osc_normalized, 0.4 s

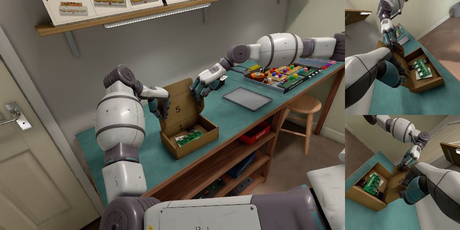R 766 -18 982, 33 27 -91, 10 94 31, 0, tips 23 51 149, 29 68 151, 6 75 152. L 772 192 975, 7 -10 -99, -2 100 -10, 0, tips 22 -47 153, 31 -64 155, 5 -65 153. Base. Camera 159 499 1431, 72 -42 -56, -57 -82 -11

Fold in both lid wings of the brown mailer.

[-0.016, 0.029, -0.014, -0.087, 0.120, 0.008, 1.00, -0.004, 0.040, -0.015, 0.000, -0.037, -0.011, -0.001, -0.013, 0.000, 0.004, -0.009, 0.003, -0.009, -0.007, -0.014, 1.00, 0.000, 0.000, 0.000, 0.000, 0.000, 0.000, 0.000, 0.000, 0.000, 0.000, 0.000, 0.000]
